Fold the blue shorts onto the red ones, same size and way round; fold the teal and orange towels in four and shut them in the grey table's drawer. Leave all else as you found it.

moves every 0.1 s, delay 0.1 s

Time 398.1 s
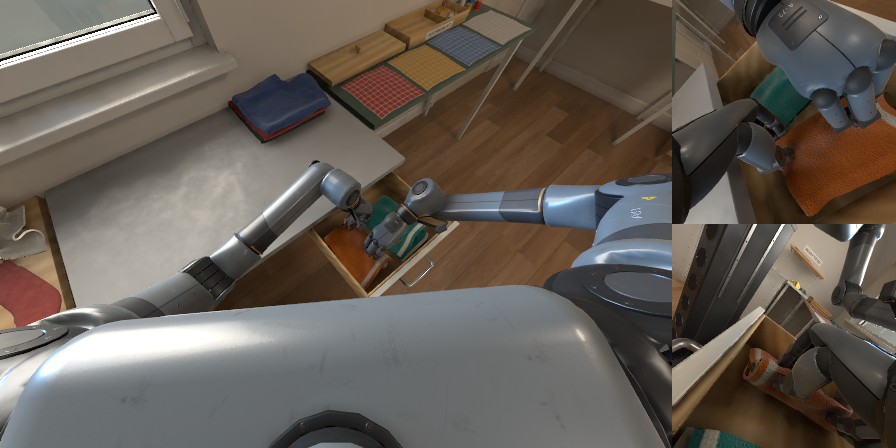C564 R529663302473594479426466442005t515530624i524551625m506552626r487549622e608571288 L511663327476595482425470441006t518463623i525441625m506442625r487447622e434613268 E495564

R505510504501500499500 L506509505
R505509504 L505509504
R505508503 L504508503
R503506502500500499500 L503506502
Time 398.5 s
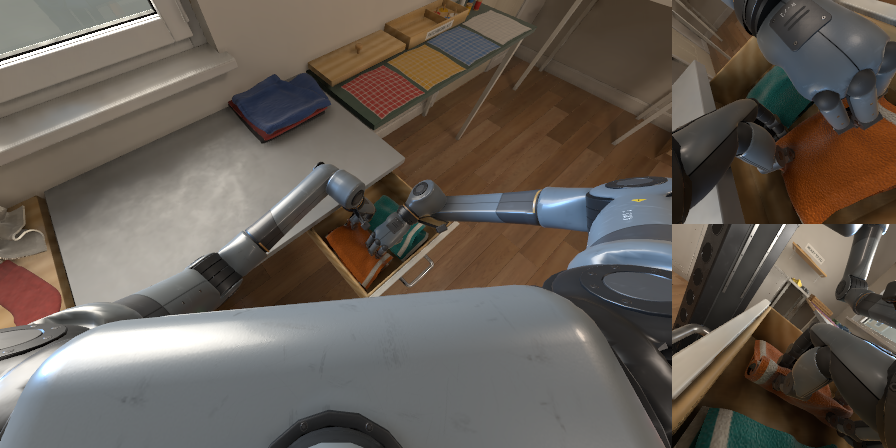C564 R531668304474594480426467441005t515530624i524551625m506552626r487549622e607574288 L514667329475595481425469441006t518463623i525441625m506442625r487447622e438612270 E495564

R502504501 L502504502
R501502501
hold
hold
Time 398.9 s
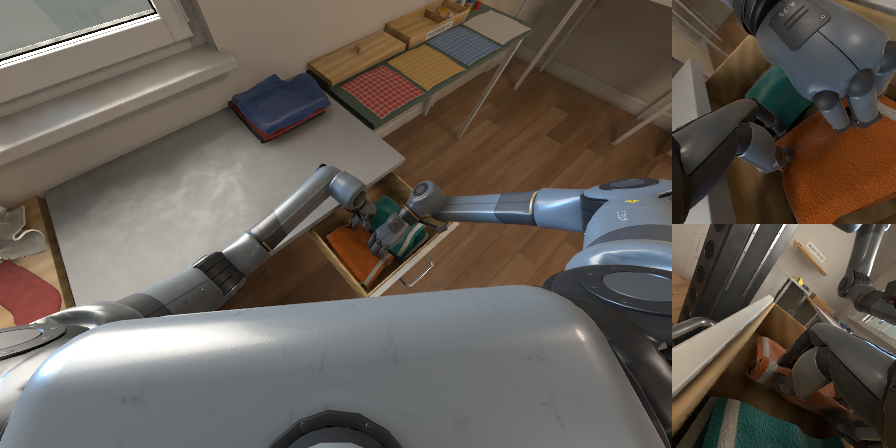C564 R532670305474595480426467442005t515530624i524551625m506551626r487549622e606575288 L515670329475595481425469441006t518463623i525441625m506442625r487447622e439612271 E495564

hold
hold
R501502500501500500500t504528490i499485493m500492495r500501499 L500501500t501479492i499513496m500507497r500499500
R501503500t503515495i500499498m500503498r499508500 L500502500t500493497i500503498m500499498r499492500
R501502500t502499499i501515501m500515499r498518500 L499501500t499509500i501492500m500490500r498483500
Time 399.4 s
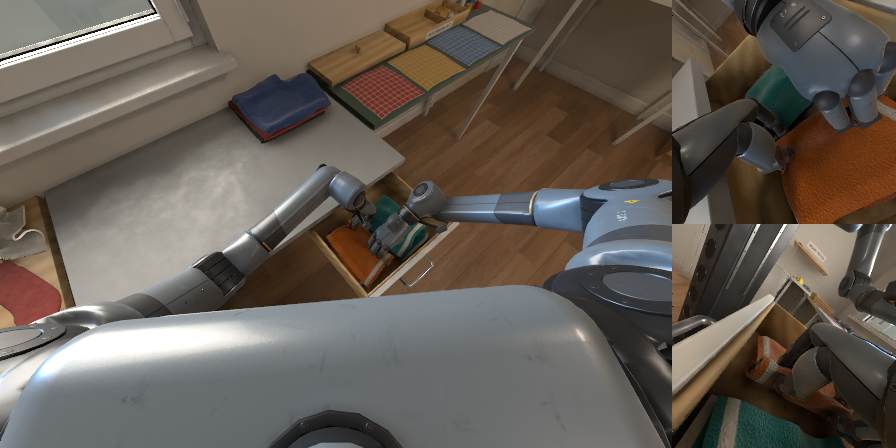C564 R532670305474595480426468441006t515529624i524551625m506552626r487549622e606575288 L515670330476595481425469441006t518463623i525440625m506442625r487446622e439612270 E495564

R501501500t502492500i502518501m500519500r498519500 Lt499515501i501488500m500487500r499487500
Rt502490500i502518499m500516499r499515499 L499499499t499516501i501488500m500488500r499491499
R500499500t501491500i501510498m500508499r499507499 L499498499i501493500m500494500r500495499
R500497501t500497500i500503499m500502500 L499497499t500504500i500498500
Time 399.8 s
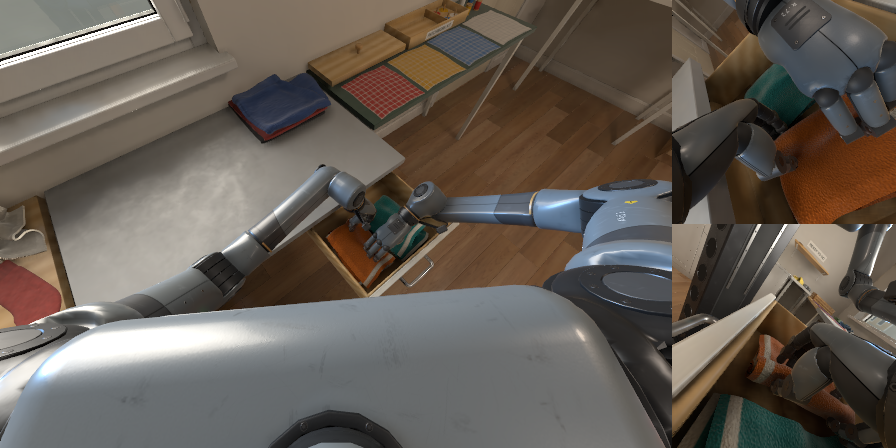C564 R533671305474595481426468441031t517523623i526570625m506571624r485570621e606575288 L514670329476595481425469441033t517478624i526428625m506428625r485431621e439612270 E495564

R501495501m500499500 L500496500t499500500i500501500m500501500
R501493500t499501500 L501494500t500499500
R501491500i500499500m500499500 L502491501
R502488502t500501500 L502488502
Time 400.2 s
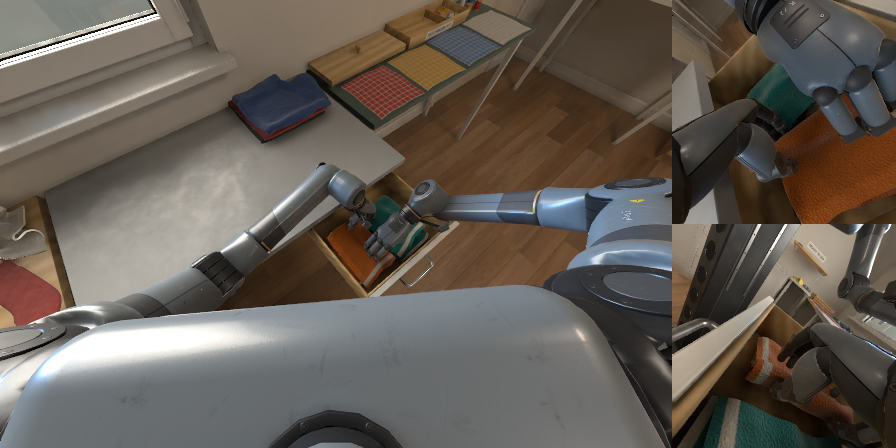C564 R533668305474595481426468441034t517522623i526572625m506571624r485571621e607574288 L514668329476595481425469441035t517479624i526428625m506428625r485428621e439612270 E495564

R502485502 L503486502
R502482502 L503484502
R503480502 L503481502
R504477502 L503478501
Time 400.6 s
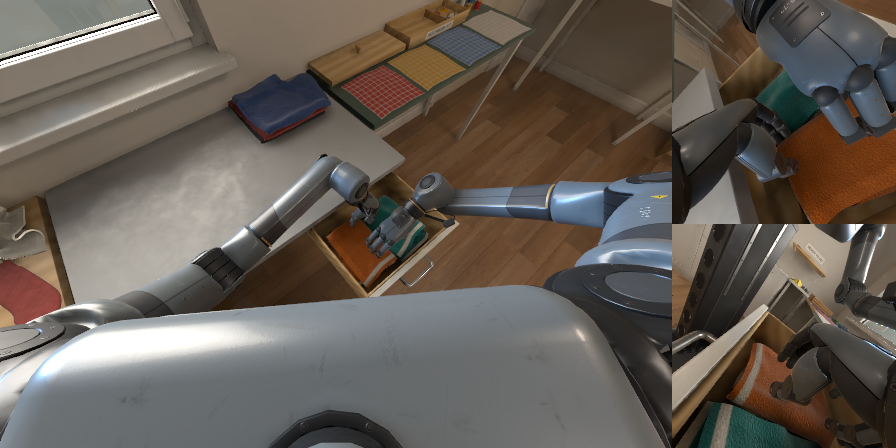C564 R534661306474595481426468441033t517522623i526571624m506571624r485571621e609569287 L516661330476595481425469441034t517479624i526428625m506428625r485428621e439611272 E495564

R503475502 L503476500
R503475501 L502474498
R503474499 L501473497
R503474499 L500474497e503499502
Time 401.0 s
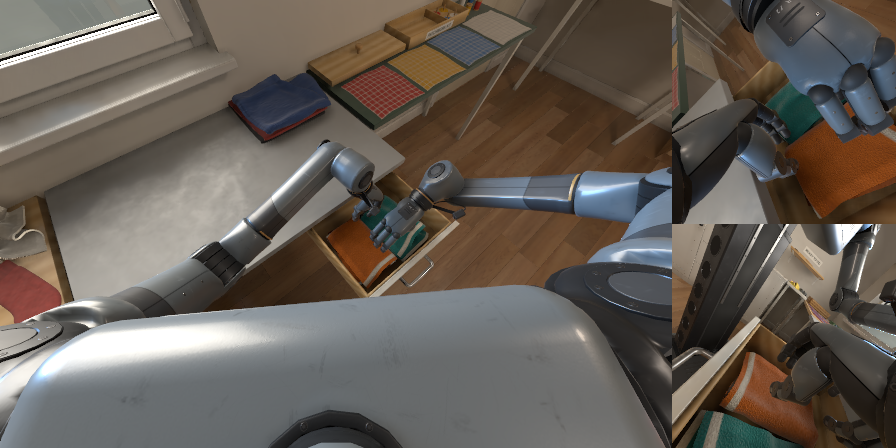C564 R536650307475595481426468441032t517522623i526571624m506571624r485571621e612563286 L517650330476595481425469441034t517479624i526428625m506428625r485428621e439610275 E495564

R503476498 L499476497e505500499
R503481498 L499481497e505500500
R502487499 L500487499e503500501
R501494500 L500494499
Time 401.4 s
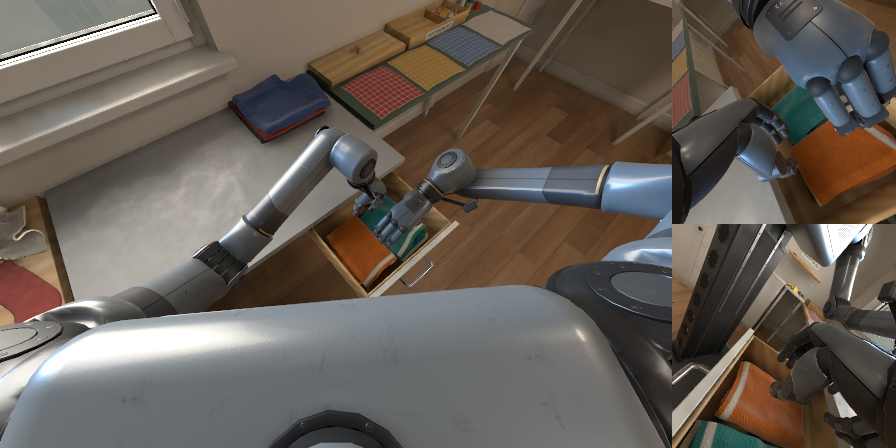C564 R537641306475595481426468441032t517522623i526571624m506571624r485571621e615556283 L517641329476595481425469442034t517479624i526428625m506428625r485428621e441609275 E495564

R500498500 L500498500
hold
hold
R505496499499504501500t500502500i500498500m500497500r500498500 L498497499501500500500
R512491499499508502500t500504500i500496500m500495500r500495500 L495493499502499499500
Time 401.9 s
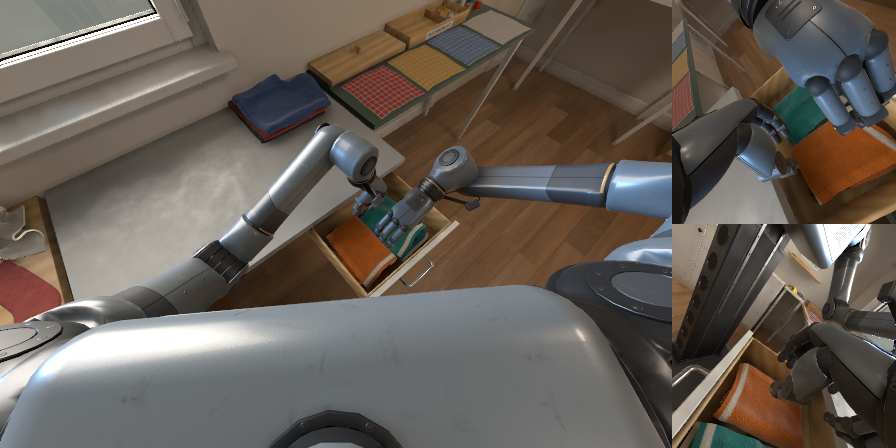C564 R537640306474595481426468441032t517522623i526571624m506571624r485571621e616555282 L517639329476595481425469442034t517479624i526428625m506428625r485428621e441609275 E495564

R518487498499512503500t500504500i500496500 L492490498502499497500
R522486496499515503500t500504500i500496500m500495500r500495500 L489487497502499496500
R524486496499516503500t500504500i500496500m500495500r500495500 L487487497503499496500
R524487497498516503500i500496500m500495500 L487488498503499496500
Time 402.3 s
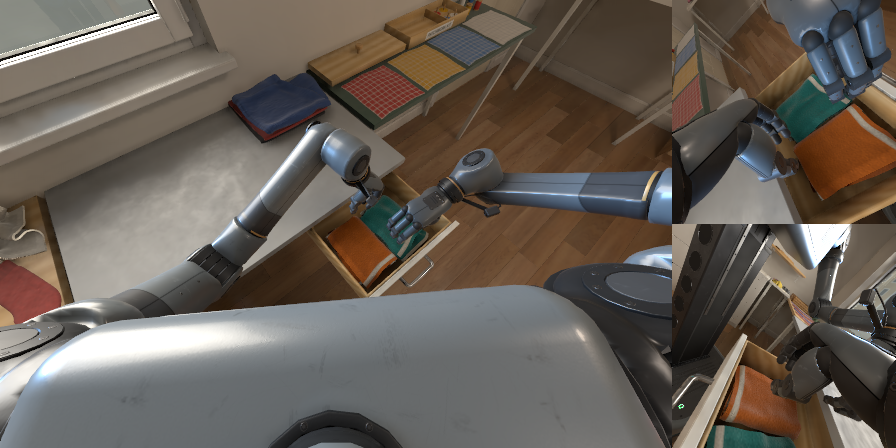C564 R544634305468593484418464455024t517527623i525567624m506566624r486566621e621548273 L513635328479597484425474440034t517479624i526428625m506428625r485428621e437610273 E495564

R523490496498516503500t500503500i500496500m500495500r500495500 L486488499503499496500
R523493495498516504500t500504500i500496500m500495500r500495500 L486488499503499496500
R523496495499516504500t500504500i500496500m500496500r500495500 L485489498503499496500
R523498494499516504500t500504500i500495500 L484490498502499497500
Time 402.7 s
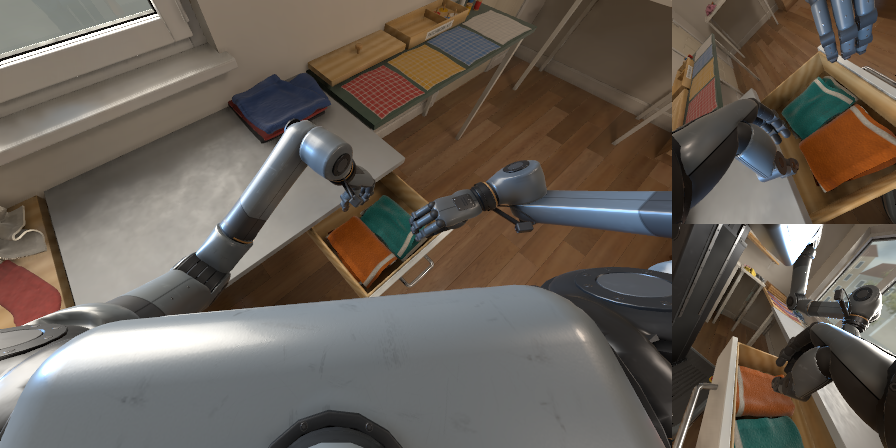C564 R554630304460591490412459478014t517530623i525562625m506560625r486561621e623538261 L508630328486598489424482437034t517479624i526428625m506428625r485428621e431612270 E495564

R524500492499516505500t500504500 L484490499502499497500
R524502491501515507500t500502500i500499500m500499500 L483491500502499497500
R526505490502515507500t501510497i500495498m500497499 L483491500502499498500e491502490
R527507488502515507500t500502500i500499500m500499500 L482491501502498498500
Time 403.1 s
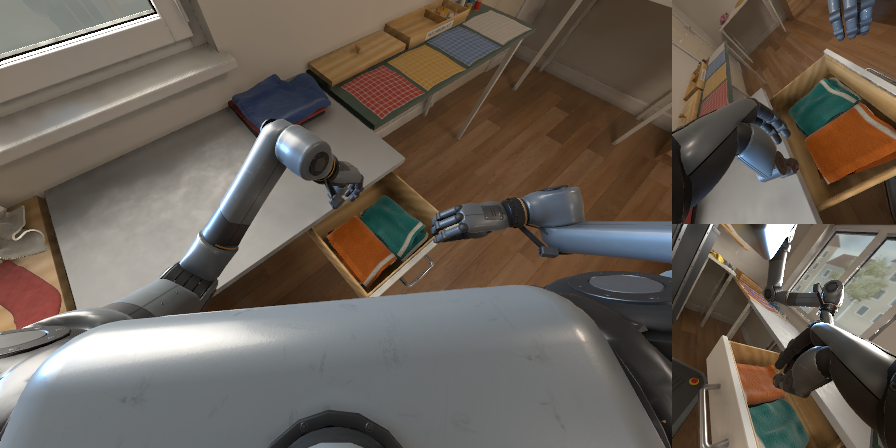C564 R563629302452588499412452497007t517535623i524558625m506557625r486558621e623531254 L502626327490599492424488436034t517479624i526428625m506428625r485428621e426613265 E495564

R527509487502515507500t500508498i500495499m500498499 L481491501502498498500
R526511488502514508500t499497501i500502501m500502500 L480492501502499498500
R524512488502514508500 L479492501502499498500
R522513489502515507500m500502501 L478493501501498498500
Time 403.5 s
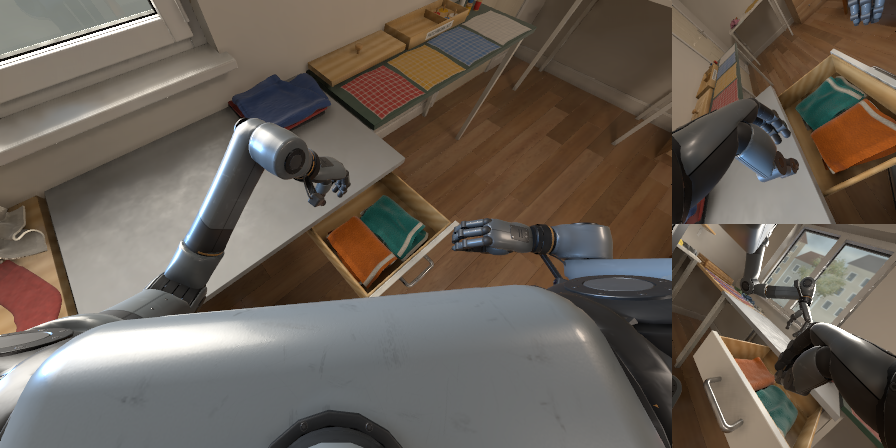C564 R576633297443581516421441517000t517541622i524555624m506555624r486557621e623531252 L492622328494600496426493434034t517479624i526428625m506428625r485428621e421613261 E495564

R519514491502515507500t500498501 L478493501502498498500
R516515493502514508500 L477494500502498498500
R512517496502514508500 L476494500502498498500
R508519499503514507500 L475494500502498498500
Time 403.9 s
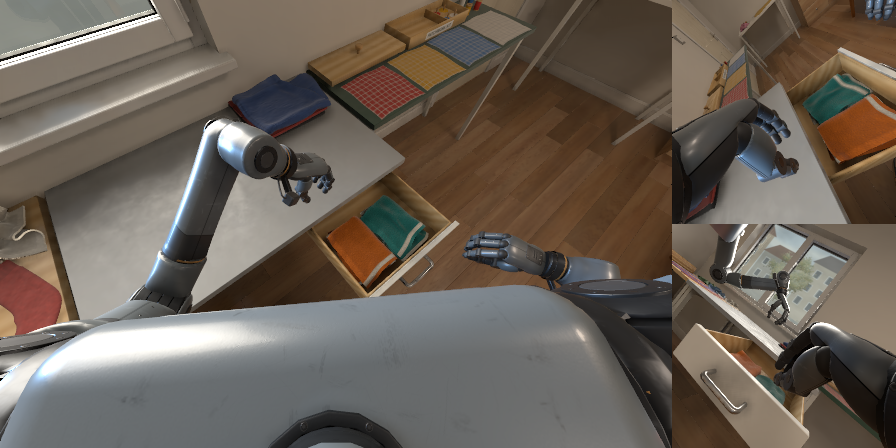C564 R584638294439574530433432530004t517537623i524557625m506557625r486557621e625537252 L484619328497600499427497432034t517479624i526428625m506428625r485428621e415613256 E495564

R505524501505514507500e501531509 L474494499501498498500
R503530502506514507500 L472495499501498498500
R501536504507513507500 L470495499502498498500
R499540504507512507500 L469496498502497498500
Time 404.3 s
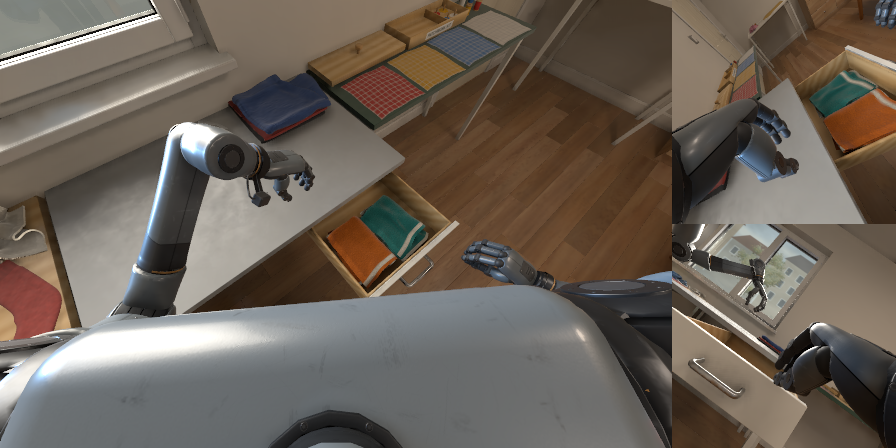C564 R588649294439562549451422539004t517537624i524557625m506557625r486557621e625552256 L471616327501600502430502429034t517479624i526428625m506428625r485428621e410613249 E495564

R497540506507511507500 L472496497501497499500
R496537506506510506500 L475497497501498499500
R496528506504508504500 L481498499501499499500
R496520504502506502500 L486499499
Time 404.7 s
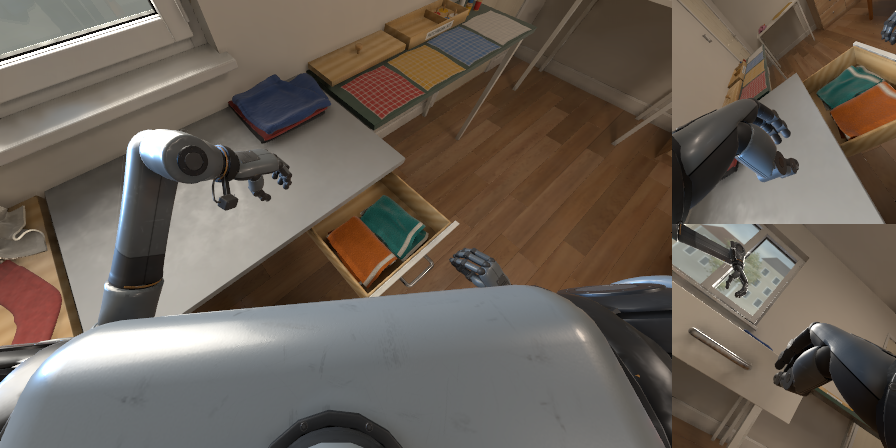C564 R588665297443550565467413537004t517537624i524557625m506557625r486557621e620577256 L459614326504600505432506427034t517479624i526428625m506428625r485428621e406612241 E495564

R498510502501503501500 L493499499500499500500
R499503501
L500500500
hold
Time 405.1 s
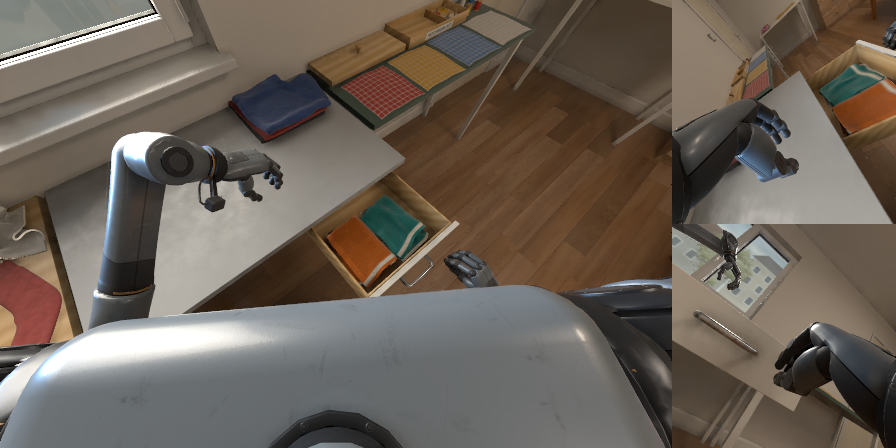C564 R587671298445547569471412537004t517537624i524557625m506557625r486557621e617584255 L455613326504600505433507426034t517479624i526428625m506428625r485428621e405611239 E495564

hold
R499500502
R497500504
R496500505500500499500
R497500505
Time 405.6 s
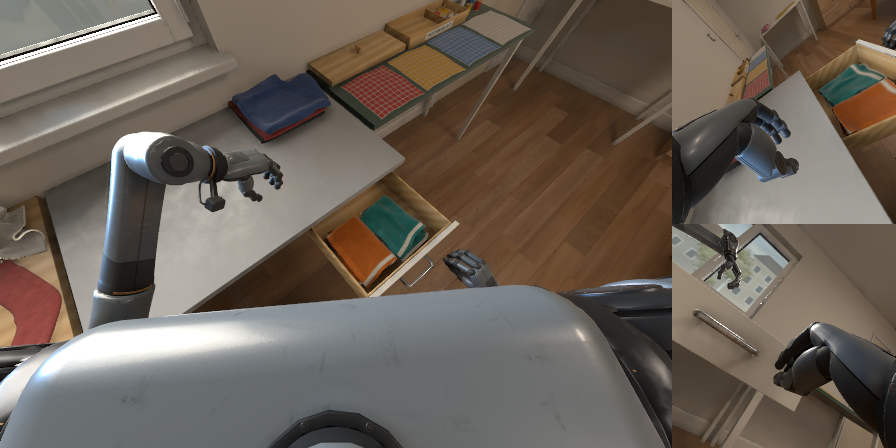C564 R586671299445547569471412537004t517537624i524557625m506557625r486557621e617584255 L455613326504600505433506426034t517479624i526428625m506428625r485428621e405611239 E495564

R497499504
R496499504e500500504
R496500505e499501506
R497500505
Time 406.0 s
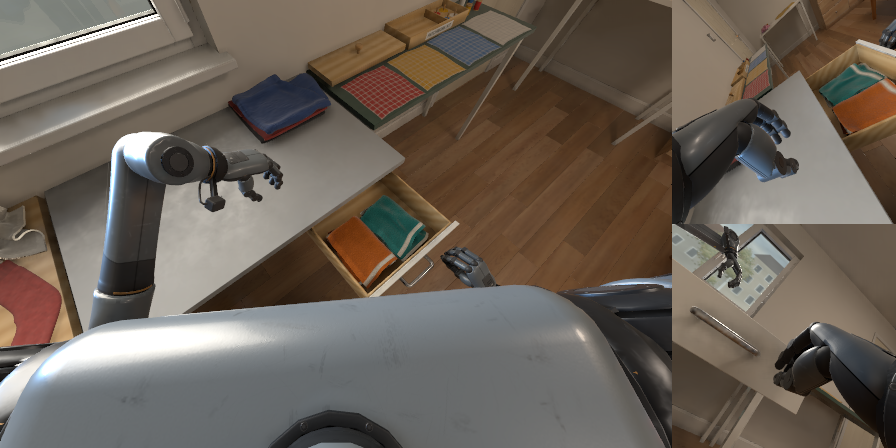C564 R585670301445547569470412537004t517537624i524557625m506557625r486557621e617583256 L455613326504600505433506426034t517479624i526428625m506428625r485428621e405611239 E495564

R496500504
R496500504
R496500504 L500500500
R497500504
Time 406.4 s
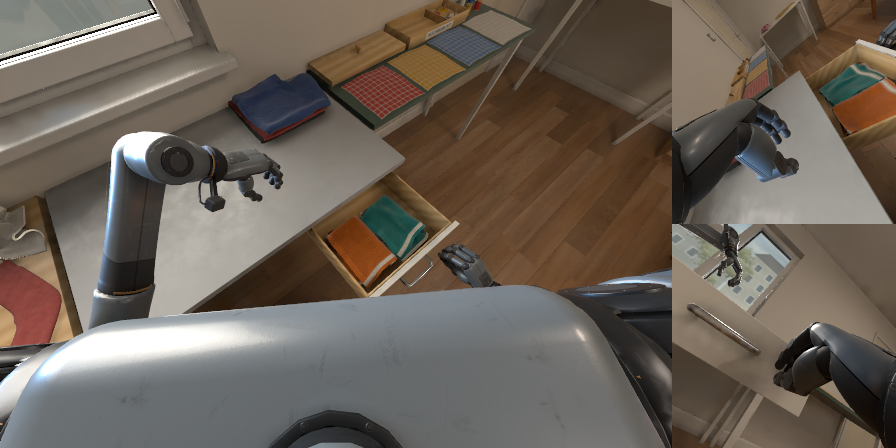C564 R583671303446548569470412537004t517537624i524557625m506557625r486557621e617583258 L455613326504600505433506426034t517479624i526428625m506428625r485428621e405611239 E495564

R497500504
R497500504
R496500504
R496500505
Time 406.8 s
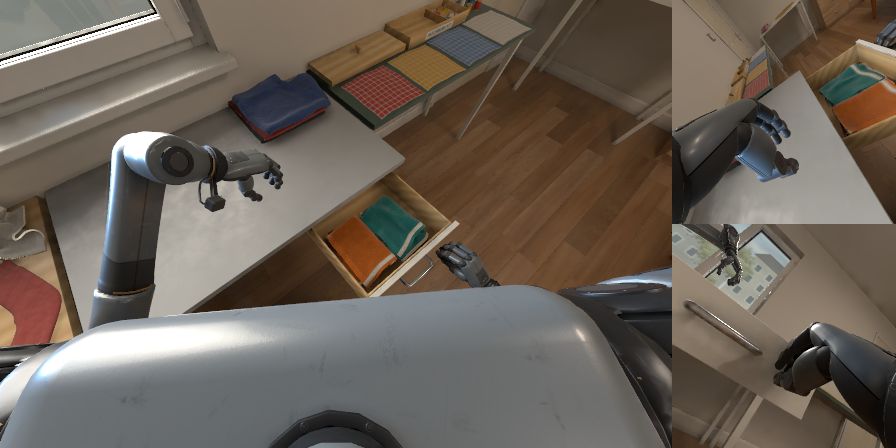C564 R582671305446547569470412537004t517537624i524557625m506557625r486557621e616583258 L455613326504600505433506426034t517479624i526428625m506428625r485428621e405611239 E495564

R497500505
R497500505
R497500504
R497499504
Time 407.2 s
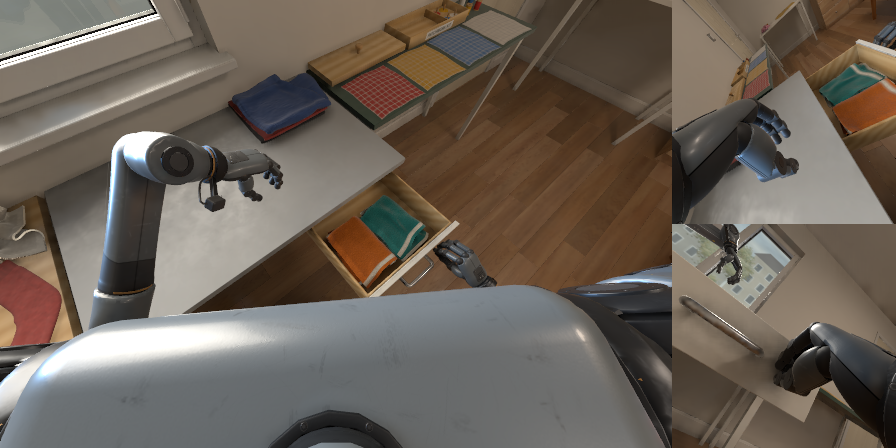C564 R580671307445548569470412537004t517537624i524557625m506557625r486557621e616583259 L455613326504600505433506426034t517479624i526428625m506428625r485428621e405611239 E495564

R496499505
R500500500
R501501499
hold
